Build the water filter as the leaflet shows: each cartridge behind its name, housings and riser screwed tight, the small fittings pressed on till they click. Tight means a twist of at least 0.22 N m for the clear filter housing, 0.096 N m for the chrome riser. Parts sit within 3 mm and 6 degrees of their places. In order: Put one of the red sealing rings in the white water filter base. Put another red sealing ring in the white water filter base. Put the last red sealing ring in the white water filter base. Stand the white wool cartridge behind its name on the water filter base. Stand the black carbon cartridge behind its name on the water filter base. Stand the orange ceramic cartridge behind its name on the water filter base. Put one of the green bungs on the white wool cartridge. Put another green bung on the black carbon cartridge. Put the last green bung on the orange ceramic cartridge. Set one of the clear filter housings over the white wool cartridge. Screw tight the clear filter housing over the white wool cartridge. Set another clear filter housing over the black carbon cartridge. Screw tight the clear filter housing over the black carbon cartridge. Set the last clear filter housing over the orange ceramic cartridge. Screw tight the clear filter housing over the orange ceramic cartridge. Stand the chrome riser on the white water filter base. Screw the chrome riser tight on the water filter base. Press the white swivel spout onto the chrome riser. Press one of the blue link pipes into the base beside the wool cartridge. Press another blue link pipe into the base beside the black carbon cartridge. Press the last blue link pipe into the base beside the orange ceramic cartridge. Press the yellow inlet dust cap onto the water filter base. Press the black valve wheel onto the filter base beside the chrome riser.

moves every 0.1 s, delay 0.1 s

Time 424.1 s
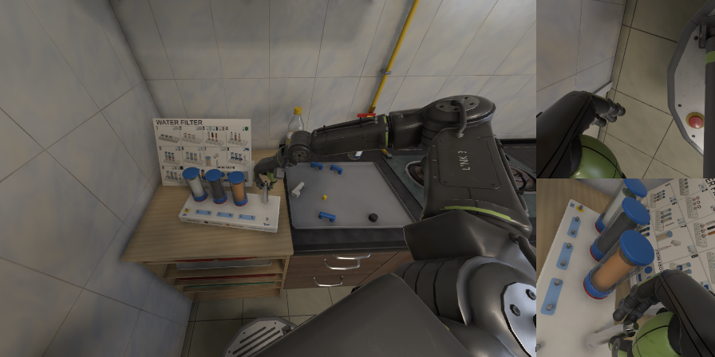C545 R498619358500600499413500548014t515532625i524560626m506561626r490540566l478539559e586543325 L438740204553561441570429489096t515512623i521394624m504394625r487393622l472396602e406622221 E475545

R500499498500514500500t500499500i500494500
R500499498500520499500i500494500m500499499
R499499498500529499500t500502499i499498499m500498499e496513504
R499499499501538500500t501510498i499496498m500494498r500500498l501500499
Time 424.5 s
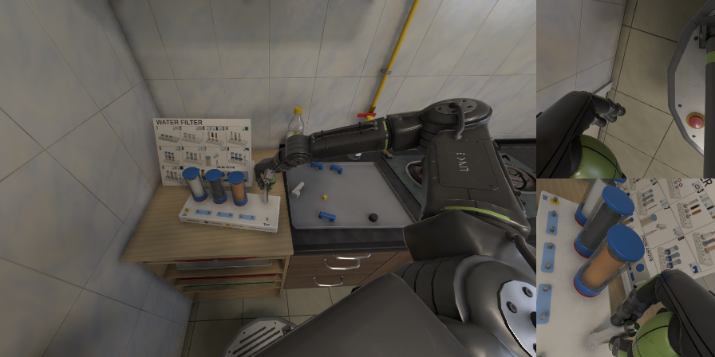C545 R498619358500600498430501572012t515532624i524554626m506562626r490540566l478539559e585546326 L439740204553561441570429489096t515512623i521394624m504394625r487393622l472396602e407622221 E475545

R499499500501546500500t501516495i498494497m499490496r500500497l501500497
R499499500501551499500t502519493i498492496m499487494r500500497e464502516
R499499500501553499500r500500497l501500497
R500498501501553499500m499486494r500500497e451501515
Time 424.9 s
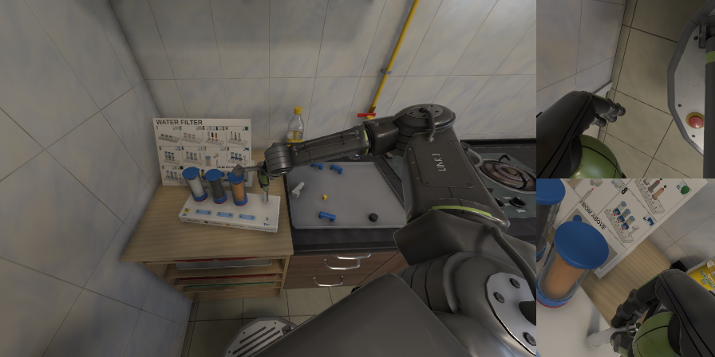C545 R497619359500600499486501599006t515536624i523552624m506562626r490540563l479539557e577548330 L439740204553561441570429489096t515512623i521394624m504394625r487393622l472396602e406621221 E475545

R500498500501553500500i499494498r500500497l500500498e451498511 Le501499500
R501497500501552500500m500486494r500500497l500500498
R501497499500553499500t501516494i499496499r500500497l500500498e457508505
R501497499500551499500t500513495i499498499m500487494r500501497l500501498e461501502
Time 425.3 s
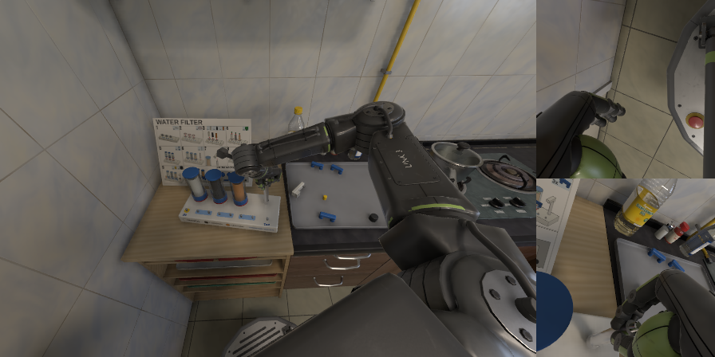C545 R497619359499600500559501580005t516537623i523550624m506562626r490540560l479540554e558549335 L439740204553561441570429489096t515512623i521394624m504394625r487393622l472396602e407622221 E475545

R501497499500542499500t500515495i499497499m499485494l500501498e466494500
R502497498500532500500m499484493e475491499
R501497498500518500500r499501499l500501499
R501497497t500515494
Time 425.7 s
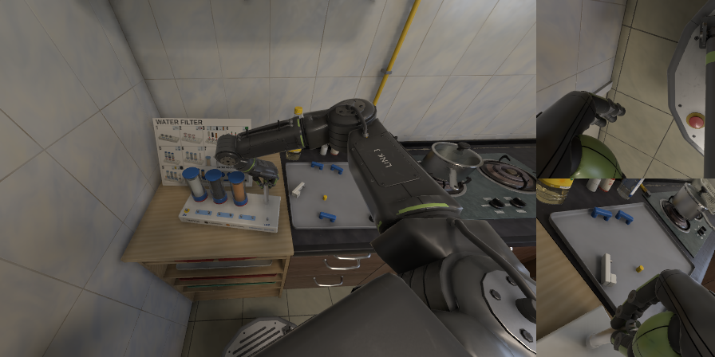C545 R498620359500600499594500535005t516537624i523551624m507563627r490541557l478541552e543548335 L439740204553561441570429489096t515512623i521394624m504394625r487393622l472396602e407622221 E475545

R501497497500501501500
Rr500502499
hold
R500498498500500500500
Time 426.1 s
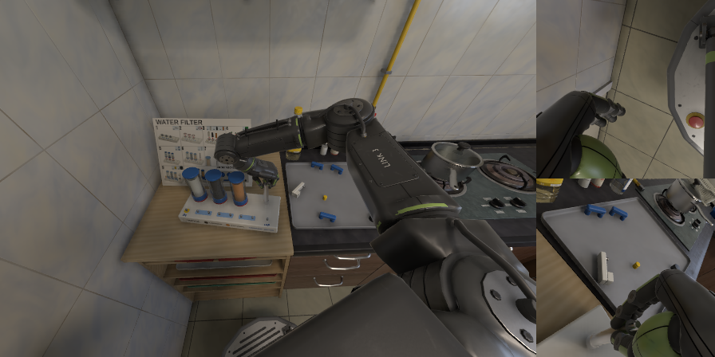C545 R498620359500600500594500534005t516537623i523551624m507563627r490542556l478541551e543548335 L439740204553561441570429489096t515512623i521394624m504394625r487393622l472396602e407622221 E475545

hold
hold
hold
R501498498499494500500t500513495m499486493
R501497497499487500500t500505498i500499499m499494497
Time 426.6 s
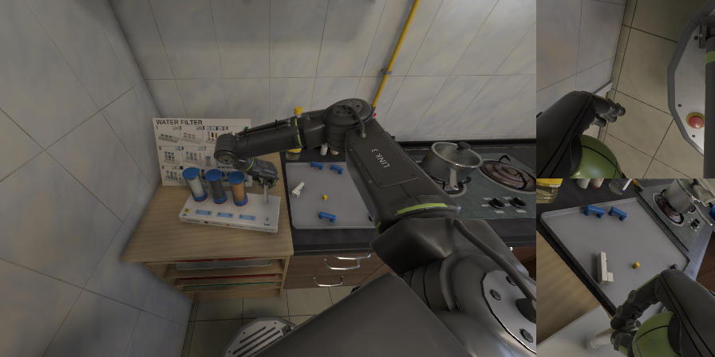C545 R498620360500600500594500534005t516537623i523551624m507563627r490543556l478541551e543548335 L439740204553561441570429489096t515512623i521394624m504394625r487393622l472396602e407622221 E475545

R500497497499477501500t500499500i500501500m500501500
R500497497499468501500t499497500i500503500m500503500
R501498497499459500500t499495500i500504500m501504500e525490499
R501499497499454500500t499492500i500511500m500505499r500500503l500499502
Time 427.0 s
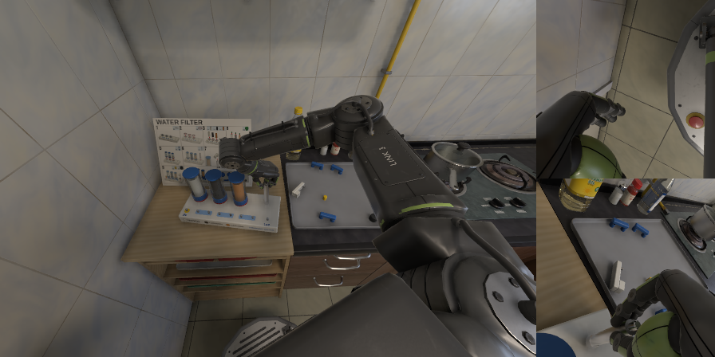C545 R497619359500600500575500566011t516535624i524555625m507566627r490543556l478541551e550545335 L439740204553561441570429489096t515512623i521394624m504394625r487393622l472396602e407622221 E475545

R501500498499451500500t499495501i500512500m500501499r500499504l501498505e538489495
R502500498499450501500i499510500m499498499r500498507l500499504
R502500498499451501500i500503501
R502499498499451501500i500499501r500500503l500500502e545498488
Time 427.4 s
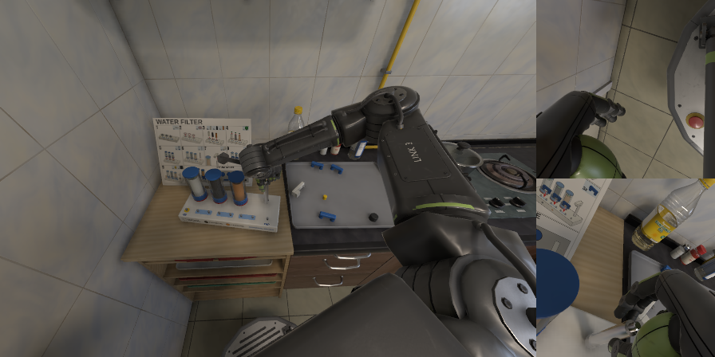C545 R497619359500600499523501597024t515529624i524566625m507568626r490541561l478540555e562542333 L439740204553561441570429489096t515512623i521394624m504394625r487393622l472396602e406621221 E475545

R502499498500451500500m500499500r500500502
R502499498500452501500r500500502e536498486
R502499498499456501500l500500502
R502499498499460501500r500499501e516492491
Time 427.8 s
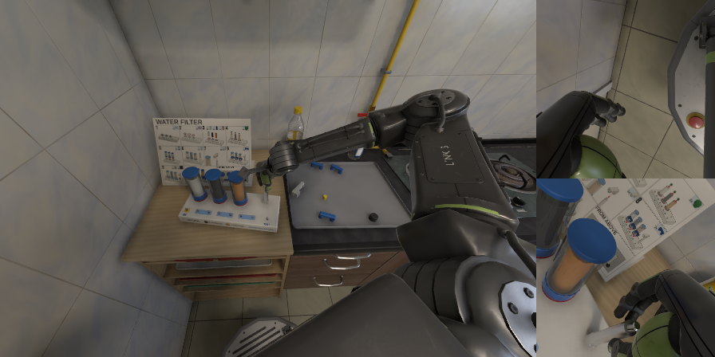C545 R498619358501600499447501585022t515529625i524565626m506566626r490541565l478540557e581541327 L438740204553561441570429489096t515512623i521394624m504394625r487393622l472396602e406622221 E475545

R502499499500464501500
R501497500501469501500l501500501e508500496
R500497500500478501500
R500499499500489501500l501499501
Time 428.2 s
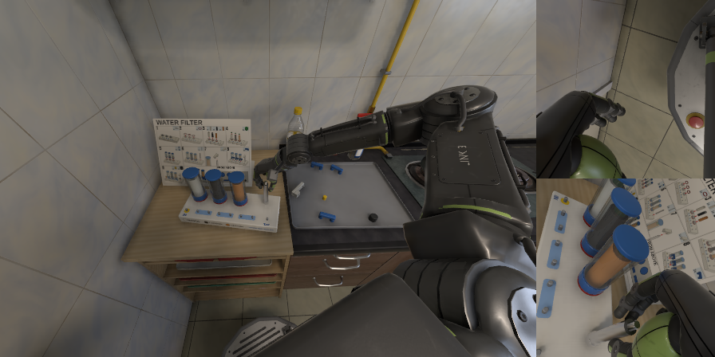C545 R498619358501600499413501550022t515529625i524565626m506566626r490540566l479540559e584540325 L438741204553561441570429489096t515512623i521394624m504394625r487393622l472396602e407622221 E475545

R500499499500496501500
hold
hold
hold
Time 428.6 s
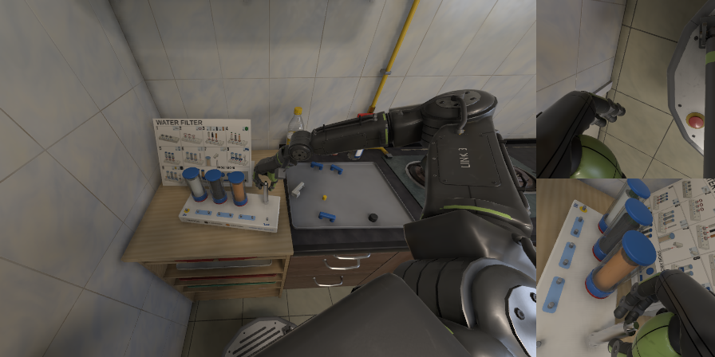C545 R498619358500600499410500544022t515529625i524565626m506566626r490540566l479539560e585540325 L438741204553561441570429489096t515512623i521394624m504394625r487393622l472396602e407622221 E475545

R500499499500502500500t500505500i500494500m500494500e502505500
R500499499500503500500e502507500
R500499498500505500500t500505500i500494500m500494500e501505500
R499499498500509500500i500494500m500499500e502506500
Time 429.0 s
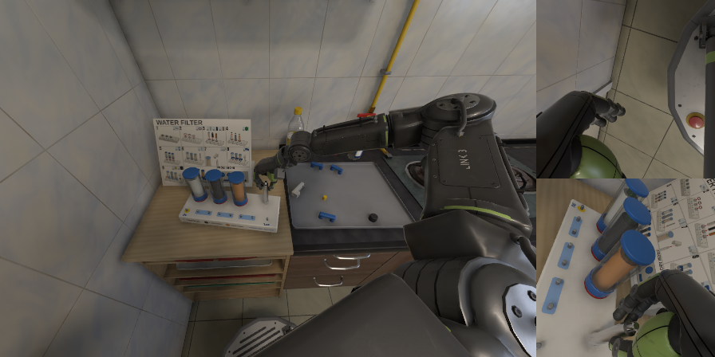C545 R498619358500600499412500547014t515532625i524560626m506562626r490540566l479539560e585542325 L439740204553561441570429489096t515512623i521394624m504394625r487393622l472396602e407622221 E475545

R499499498500514500500t500500499i500494500m500500499
R499499498500520499500i500493500
R499500498500529499500t501505499i499498499m500495498e496511504
R499500499501538500500t501511497i498496497m500492497r500501498l500500498
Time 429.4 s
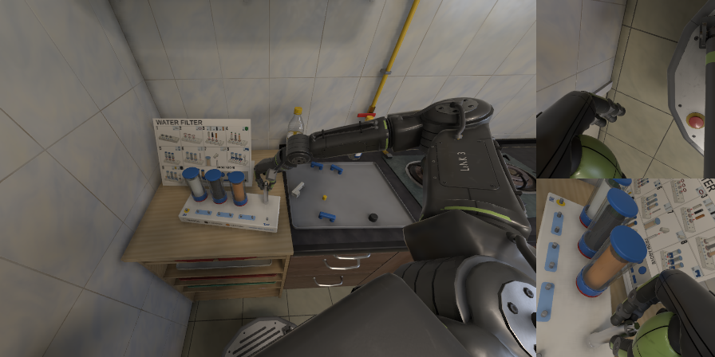C545 R498619358500600499426501567011t515533624i525554626m506563626r490540566l479539560e585545326 L438740204553561441570429489096t515512623i521394624m504394625r487393622l472396602e407622221 E475545

R499499500501546500500t501516495i498494496m500490496r500500497
R499498500501551500500t502518494i498493497m499488495r500500497l501500497e463502516
R499498500501553500500t502519493i498493497m499487494r500500497
R499498501501553499500m499486494r500500497l501501497e453501514
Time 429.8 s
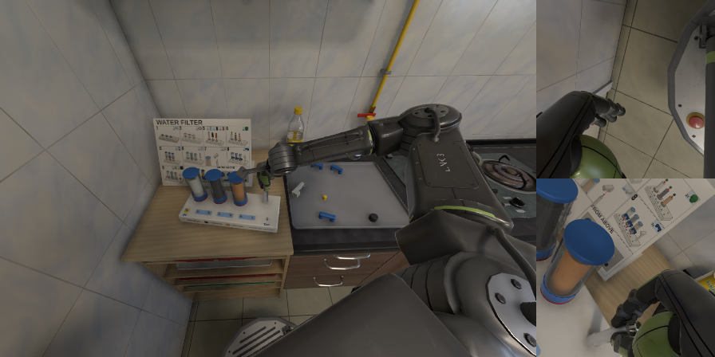C545 R497620359499600499486501599006t515536624i523553624m506563626r490540563l479539557e572549332 L438741204553561441570429489096t515512623i521394624m504394625r487393622l472396602e407622221 E475545

R500498500500553499500r500500497e450499511 Le497502500
R501497499501553499500i499494498r500500497l500500498
R501497500501553499500t501517494r500501497l500500498e458504505
R502498499500551499500e461502502
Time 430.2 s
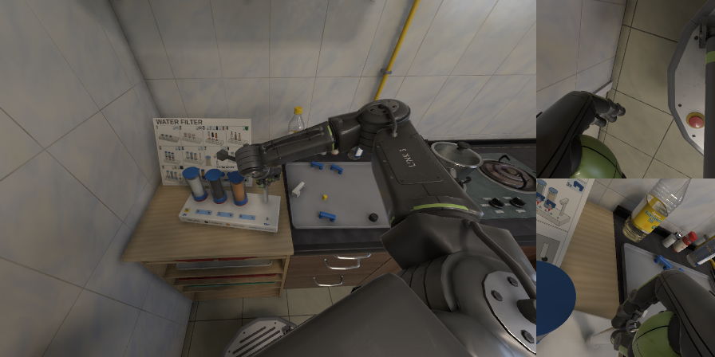C545 R497620359499600500559500580004t516538623i523551624m507563626r490540559l479539554e553550335 L439740204553561441570429489096t515512623i521394624m504394625r487393622l472396602e407622221 E475545

R502497498500543500500t499513496i500498499r500501498l500501498e468497500
R502497498500533500500t499514495i499497499m499484493e475492499
R501497497500518500500t499515494m499483492r499501499
Rl500501499
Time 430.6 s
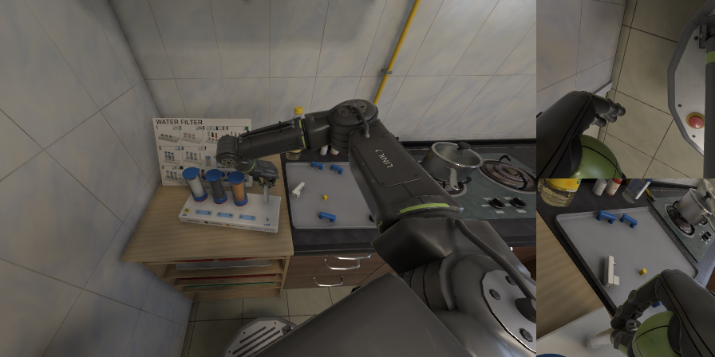C545 R498620359500600500594500535004t516538624i523551624m507564627r491541557l479540552e543548335 L439741204553561441570429489096t515512623i521394624m504394625r487393622l472396602e408622220 E475545

Rt499516494i499496498r499501499
R501497497499500500500
hold
hold
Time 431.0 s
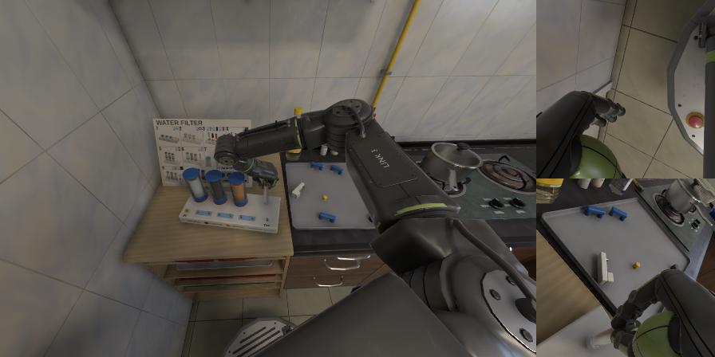C545 R498620359500600500594500533004t516538624i523551624m507563627r490542556l478541551e542548335 L439741204553561441570429489096t515512623i521394624m504394625r487393622l472396602e408622220 E475545

R501498498500500500500t498516494i500497499m498482492r500501500
hold
hold
Rt497516494i499499500
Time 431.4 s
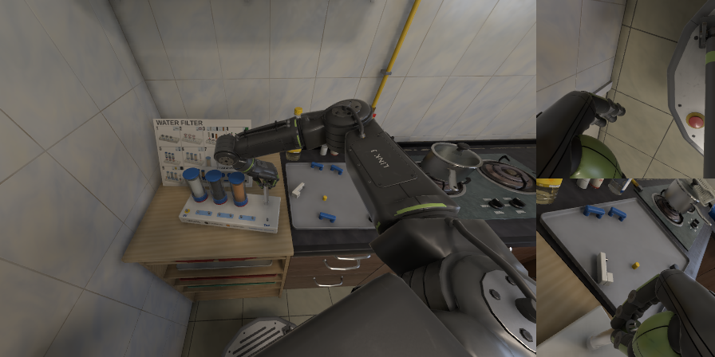C545 R498620360500600500594499533004t516538624i523550624m505563627r490542556l478541551e542548335 L439741204553561441570429489096t515512623i521394624m504394625r487393622l472396602e408622221 E475545

Rt497513495m500485493
R501498497499495501500t499506498i500499500m500493497
R501498496499490501500t500499500i501500500m500501500
R501498496499480500500t500497500i501502500m500503500
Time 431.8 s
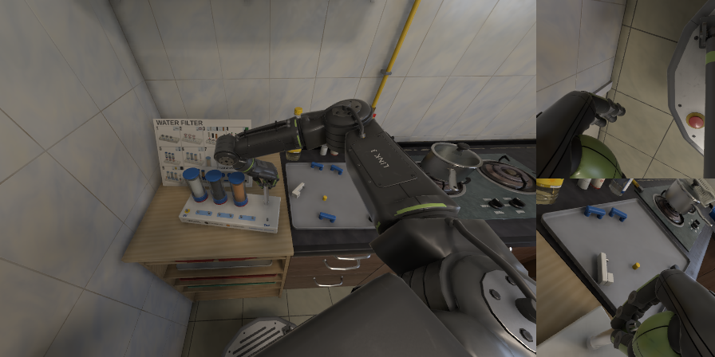C545 R498620360500600500593500537004t517538624i523551625m505564627r490543556l478541551e544548335 L439741204553561441570429489096t515512623i521394624m504394625r487393622l472396602e408622221 E475545

R501498497499469500500t499495500i500504500m500504500
R501499498499460500500t498492500i501512500m500505499r500499502l500500502
R501500498499454500500i500513500m501502499r500498506l500499503e530490498
R501500498499451500500i499512500m501498499r500500505l501498506
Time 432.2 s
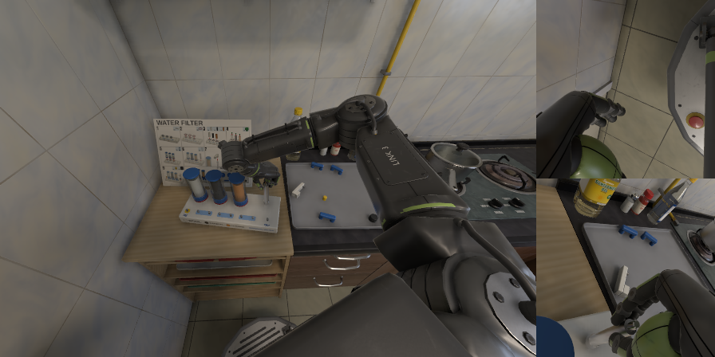C545 R497620359500600500566500575019t516531624i525560625m505569626r490542558l478541552e553545335 L439741204553561441570429489096t515512623i521394624m504394625r487393622l472396602e408622221 E475545

R502500498499451500500i499504500r500500503e540491494
R502500498499452500500i499499500m500497499r500500502l500500503
R501499498499452501500r500500502l500500502
R502500497499451501500r500500502l500500502e544499486
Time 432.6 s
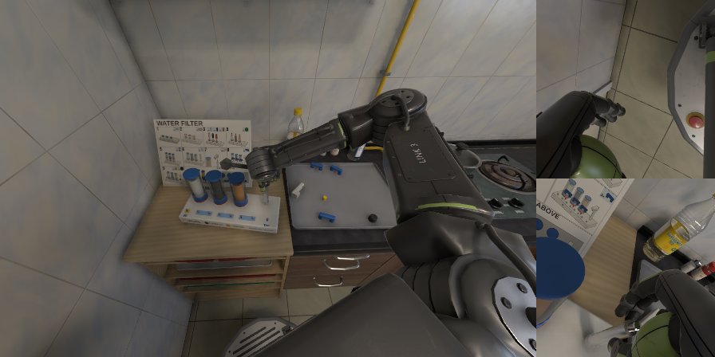C545 R497620359500600499500501600023t516529624i523566625m506566625r490541563l478540558e570543332 L439742204553561441570429489096t515512623i521394624m504394625r487393622l472396602e408622221 E475545

R503499498499452501500r500500502
R502498498499455501500
R502498499500460501500r500499501e518492490
R502499500500464501500r500499501
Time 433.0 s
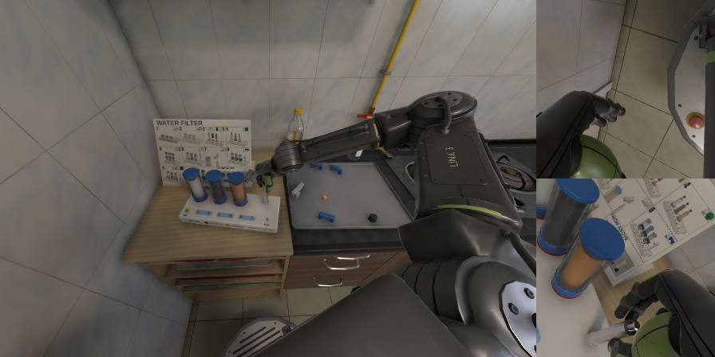C545 R498620358501600499437501578022t516529624i523565625m506565625r490541565l478539559e582541326 L438741204553561441570430489096t515512623i521394624m504394625r487393622l472396602e407622221 E475545

R501498500500469501500e506495496
R500498500500475501500e506505498
R500499500500486501500
R500499500500495501500
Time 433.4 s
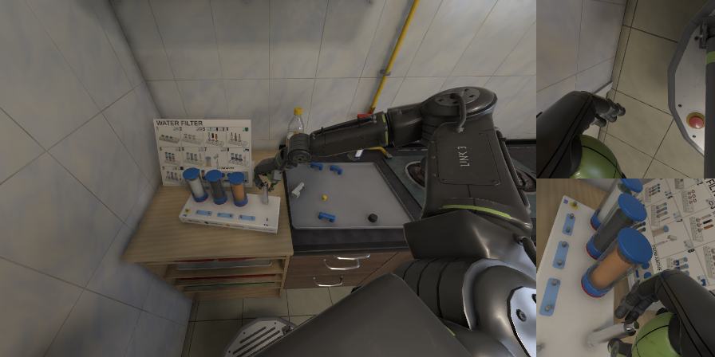C545 R498620358500600499411500546022t516529624i523565625m506565625r490540566l478539559e584540325 L439741204553561441570429489096t515512623i521394624m504394625r487393622l472396602e407622221 E475545

R501498499
hold
R500499498t499503500i500497500m500495500
R499499498500501500500
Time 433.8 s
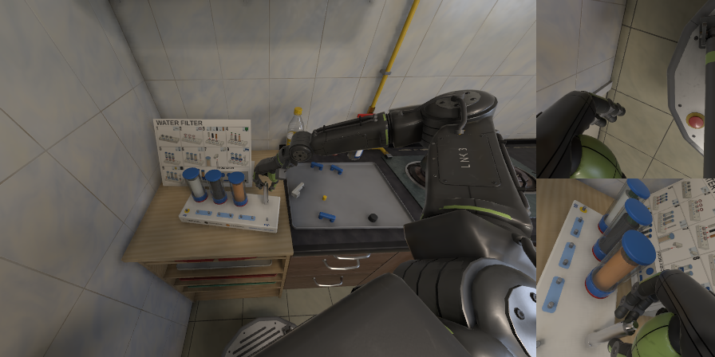C545 R498620358499600499410500544022t516529624i523565625m506565625r490540566l478539559e585541325 L438741204553561441570429489096t515512623i521394624m504394625r487393622l472396602e407622221 E475545

R499499498500503500500t500503500i500497500m500495500e502504500
R500499498500506499500t500503501i500497501m500501500e503507500
R500500498500509500500i500497501m500501500
R499500497500514500500t500504500i500495500e501511501
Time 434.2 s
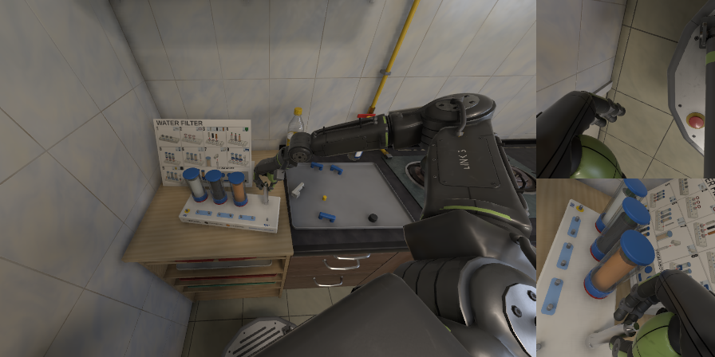C545 R498620358500600499412500548015t515532624i523562625m506562626r490540566l478539559e585542325 L438741204553561441570429489096t515512623i521394624m504394625r487393622l472396602e407622221 E475545

R499499497500521500500t500506500i500494500e502515501
R499499498500531499500t500502500i500494500e496518504
R498499499500540499500i500494500
R498499500501546500500t501506498i500497499m500496498
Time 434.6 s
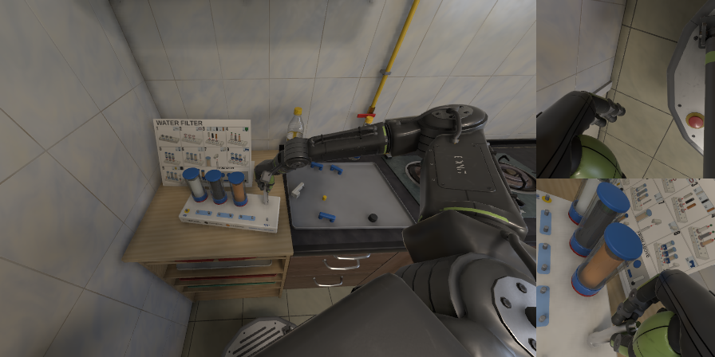C545 R498620358500600499437501578010t515535625i524555626m506565626r490540566l478539559e583549327 L438741204553561441570429489096t515512623i521394624m504394625r487393622l472396602e407622221 E475545

R498499500501551500500t501514495i499495497m500492497r500500498l501500498e463503516
R499499500501553499500t502520492i498493496m500489495r500500497
R499498501501554499500t502520493m499487495r500500497l501500497
R500498501501553499500t501518493i499496498r500500497e451500512
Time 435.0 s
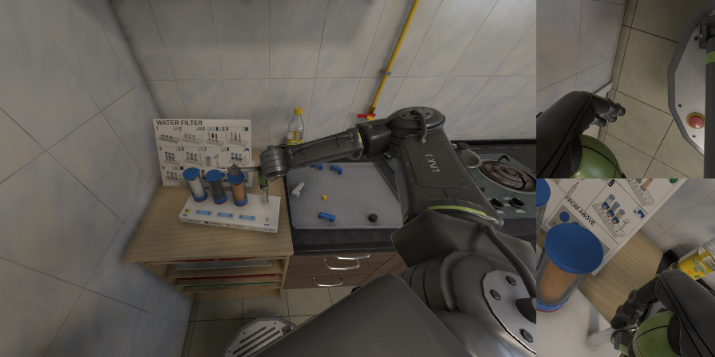C545 R497620358499600499507501600004t516539624i523550624m507565626r490540563l479539557e567551333 L439741204553561441570429489096t515512623i521394624m504394625r487393622l472396602e407622221 E475545

R501497500501553499500t500515494i499498499r500500497l501500498
R502497500501553499500t499510496m500489495r500500497l500500498e457505504
R503498499500550499500t499509497r500500497l500500498e461497502
R503497498500542500500t499511496i500497499m500487495l500500498e468487500
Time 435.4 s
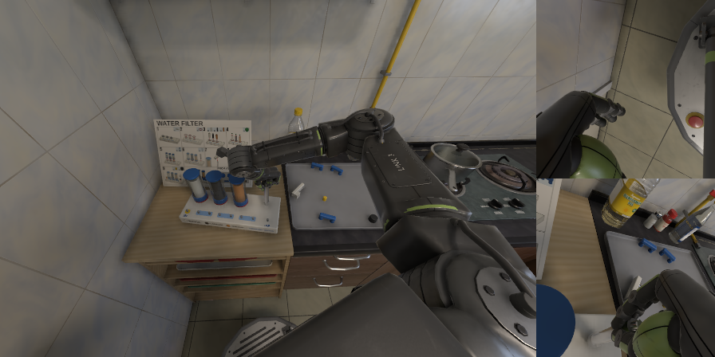C545 R497620359499600500575501566003t516540624i522550624m506565626r490540560l479540554e549551335 L439741204553561441570429489096t515512623i521394624m504394625r487393622l472396602e408622221 E475545

R503497498500531500500t499514495i499496498m499486494r500501498l500501498e475488499
R502497497500517500500t500516494i499495498m499485494r500501498l500501498
hold
Rr500501499l500501499
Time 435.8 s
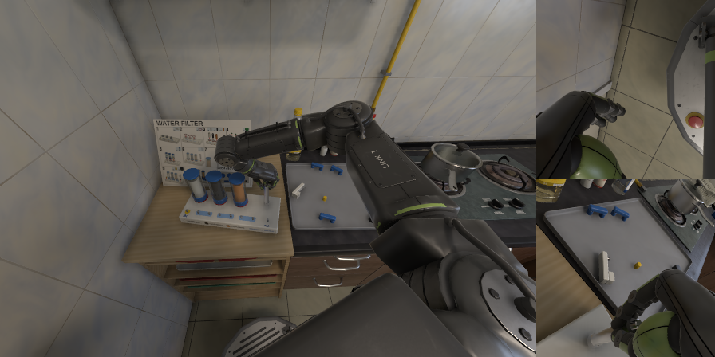C545 R497621359500600500594500533003t516540624i523550624m507565626r490541557l478540552e543549335 L439742204553561441570429489096t515512623i521394624m504394625r487393622l472396602e408622220 E475545

R502497497t499516494
R501498498500500500500 L500497499
Rr499501499
R501498498
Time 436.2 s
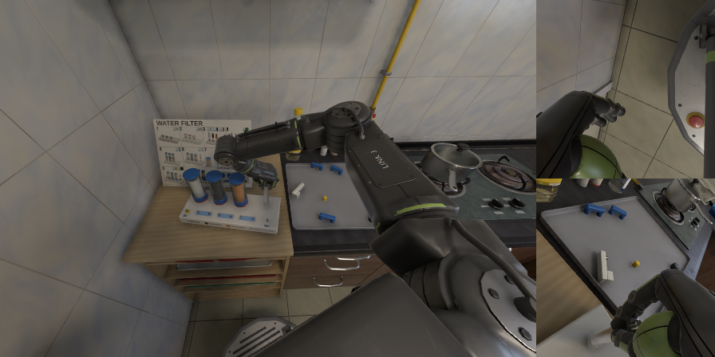C545 R497621359500600500595500532003t516540624i523550624m507565626r490542557l478541551e542549335 L439741204553561441570429489096t515512623i521394624m504394625r487393622l472396602e408622221 E475545

hold
R501499499500500500500 L501498500
hold
hold
hold
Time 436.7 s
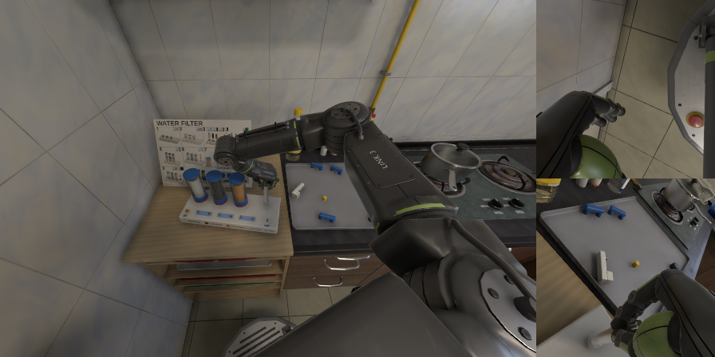C545 R497621360500600500595500532003t516540624i523549624m507565626r490542556l478541551e542550335 L439741204553561441570429489096t515512623i521394624m504394625r487393622l472396602e407622221 E475545

R501499499500500500500 L500497499
hold
hold
hold
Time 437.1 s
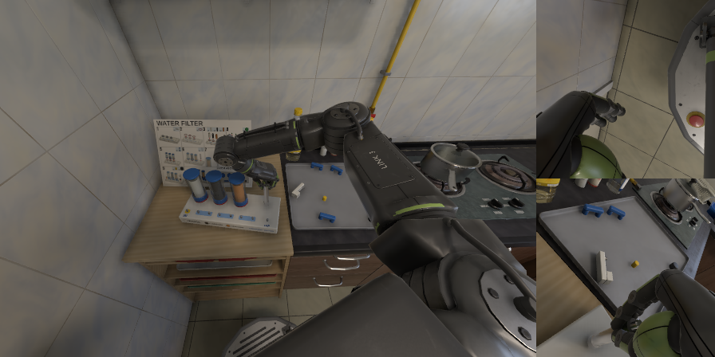C545 R497621360500600501595499532003t516540624i523549624m507565626r490542556l478541551e542550335 L439740204553561441570429489096t515512623i521394624m504394625r487393622l472396602e407622221 E475545

hold
R501496497499493501500t499508497i499498499m499492497
R502495496499486500500t501500500i500500501m500499500
R502496496499477500500t500498500i500502500m500502500
R501496496499468500500t499496500i500504500m500504500
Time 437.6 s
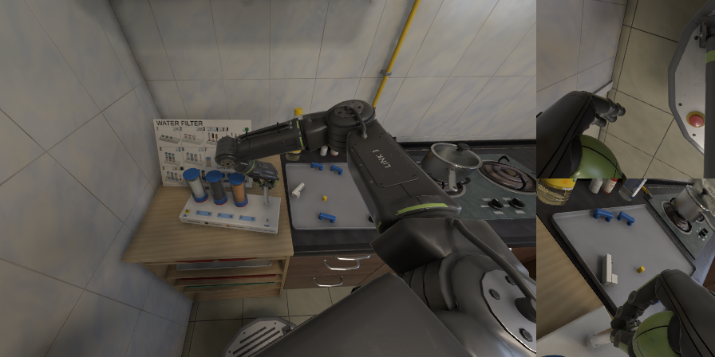C545 R497620359500600500587500549006t517538624i523551625m506567627r490542556l478541551e545548335 L439740204553561441570429489096t515512623i521394624m504394625r487393622l472396602e407622220 E475545

R502497497499459500500t499491500i501512500m500507499r500499502l500499502e525489499
R502499497499453500500t499491500i501513500m500505499r501497503l500499504
R503500498499451500500t499494500i500513500m500499499r500499506l500499503
R502500499499451500500i500506501m500493500r500500504l501499505e541491493
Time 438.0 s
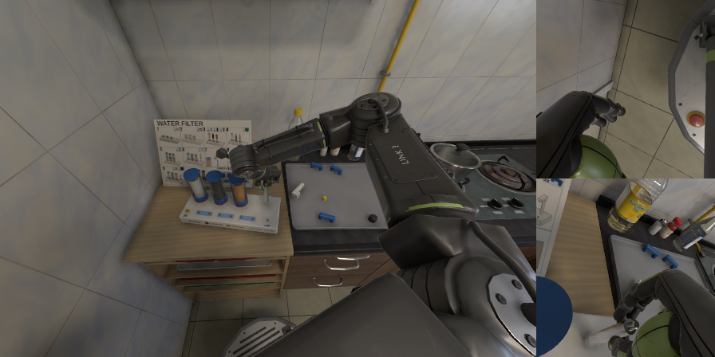C545 R497620359500600499540501592025t515529624i524565624m506572626r490540560l478540554e558545335 L439740204553561441570429489096t515512623i521394624m504394625r487393622l472396602e407622221 E475545

R502499499500452501500i500500501r500500503
R502499498500452501500m500496500r500500502l501499503
R502499497499451501500r500500502l500500502e542498487
R502499498499452501500r500500502
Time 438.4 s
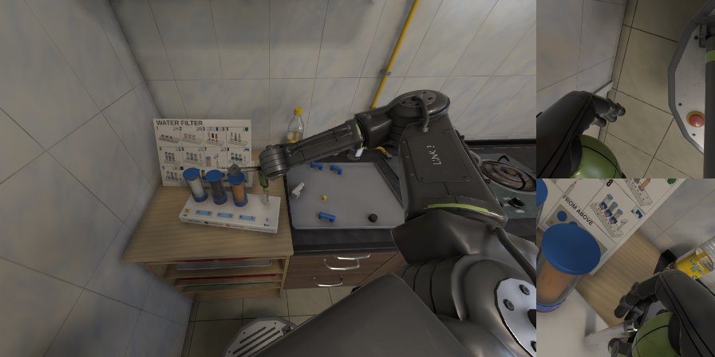C545 R498620358500600499479501598022t515529624i524566625m506566626r490540563l479539558e571543331 L438740204553561441570429489096t515512623i521394624m504394625r487393622l472396602e406621221 E475545

R502498499500457501500r500500502
R502499499500461501500r500500502e516492491
R502499500500465501500
R501498501500470501500e507497496
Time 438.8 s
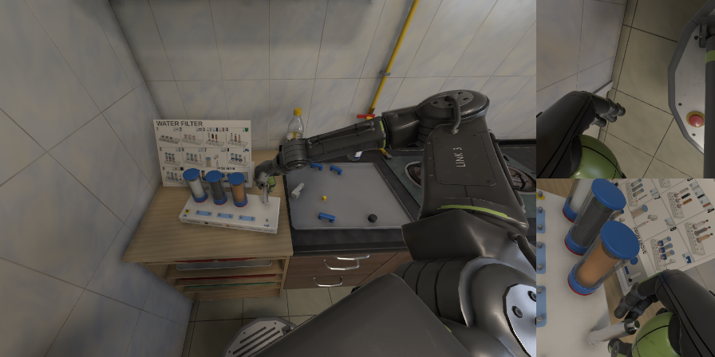C545 R498621358501600499425501566022t515529624i524565625m506565626r490540566l478539559e583541326 L438740204553561441570429489096t515512623i521394624m504394625r487393622l472396602e406622221 E475545

R500498500500477501500e506506498
R500498499500487501500
hold
hold
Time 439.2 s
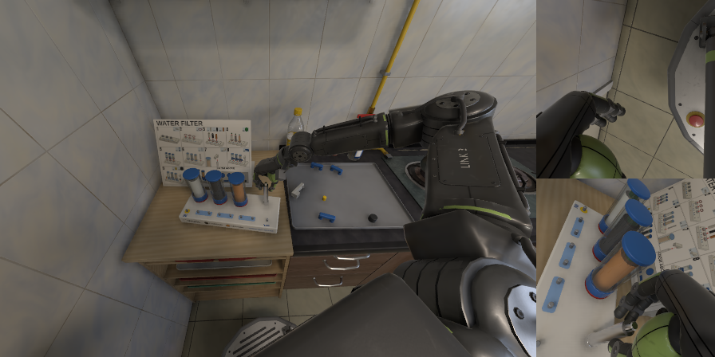C545 R498620358499600499410500543022t515529624i524565625m506565626r490540566l478539559e585541325 L438740204553561441570429489096t515512623i521394624m504394625r487393622l472396602e406621221 E475545

hold
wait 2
R500501499
hold
hold
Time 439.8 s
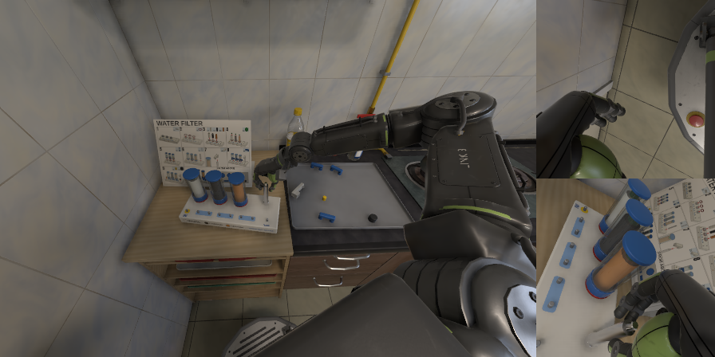C545 R498620358500600499410500543022t515529624i524565625m506565626r490540566l478539559e585541325 L438740204553561441570429489096t515512623i521394624m504394625r487393622l472396602e406622221 E475545

hold
R500499498500501500500t500504500i500495500m500494499
R499499498500503500500e502505500
R499499498500506499500t500504500i500495500m500495500e503507500
R500500498500509499500t500504500i500495500m500501500
